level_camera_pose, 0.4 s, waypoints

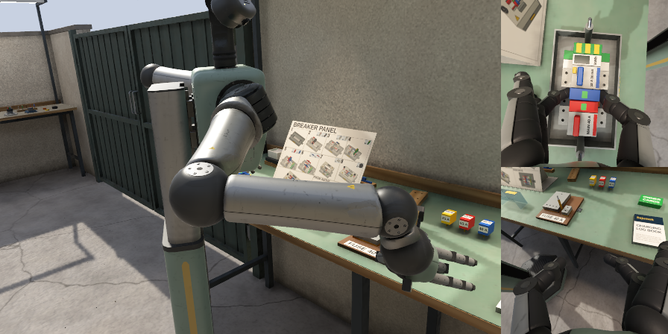R 301 453 728, 35 58 74, 90 1 -44, 58, tips 0 -38 145, 23 103 129, 0 37 146, -23 103 129. L -73 526 1616, 32 88 -36, -76 2 -64, 37, tips 0 28 144, 23 -87 142, 0 -26 146, -23 -77 145. Base. Camera 603, -2 29 96, 100 6 0
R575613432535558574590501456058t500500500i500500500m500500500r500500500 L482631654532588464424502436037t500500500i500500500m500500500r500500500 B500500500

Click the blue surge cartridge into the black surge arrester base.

R575613432535558574590501457058t500499500m500501500r500499500 L482635654532588464424502436022t500468487i500499500m500546475
